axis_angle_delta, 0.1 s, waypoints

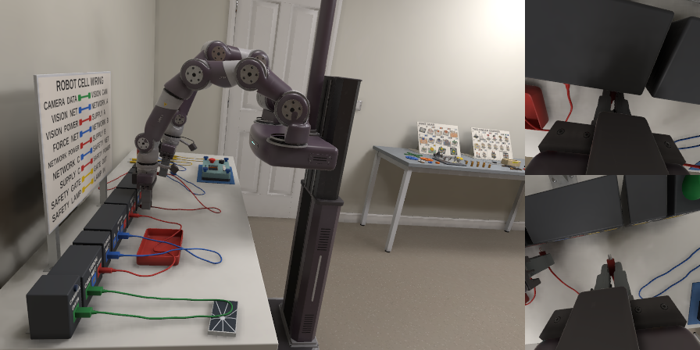R 471 -69 908, 17 1 -98, 1 -100 0, 11. L 501 99 843, 0 0 -100, 0 -100 0, 11. Base. Camera 305 1198 1322, -16 -94 -29, -98 14 12

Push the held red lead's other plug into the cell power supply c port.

right position: 0.0 0.0 0.0; rotation: -0.85 -0.53 -0.01 0.5; gripper: 0.0
left position: 0.8 0.1 0.0; rotation: 0.07 0.30 0.95 0.6; gripper: 0.0
base: 0.0 0.0 0.0
